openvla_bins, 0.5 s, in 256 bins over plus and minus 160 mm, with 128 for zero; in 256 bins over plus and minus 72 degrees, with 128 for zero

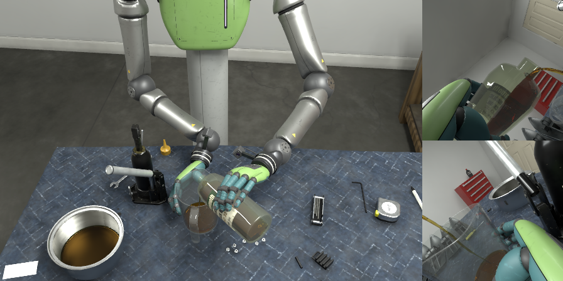R -45 182 1189, 31 84 -44, -95 23 -23, 96, tips 15 -19 120, 21 96 126, 4 94 126, -13 91 122, -28 89 109. L 40 163 1001, -36 90 -23, 50 40 77, 67, tips 18 -8 124, 20 -92 127, 4 -88 125, -12 -91 122, -28 -90 109. Camera 1006, -2 -73 -69

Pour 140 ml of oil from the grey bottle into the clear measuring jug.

128 128 128 128 128 128 224 128 128 128 128 128 128 128 128 128 128 128 128 128 128 128 127 135 136 140 121 135 138 128 128 128 128 128 128 128 128 128 128 128 128 128 128 128
